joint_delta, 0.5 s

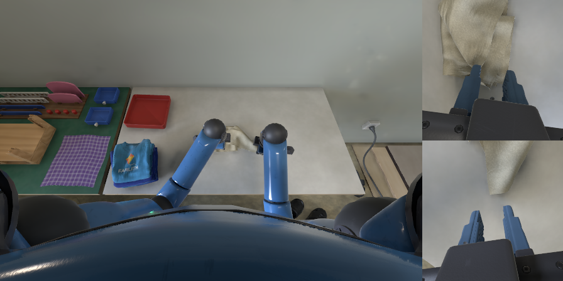R joints -1 -6 122 -4 -103 -75, 435 -223 96, 23 -6 -97, 94 -25 24, 30. L joints -35 8 105 -1 -94 -60, 466 -48 98, 28 -17 -94, -95 6 -29, 33. Torso joints 686. Base. Camera 95 0 813, 47 0 -88, 1 -100 0

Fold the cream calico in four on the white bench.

R500500500500500500500 L483540420507529408496 B500500500
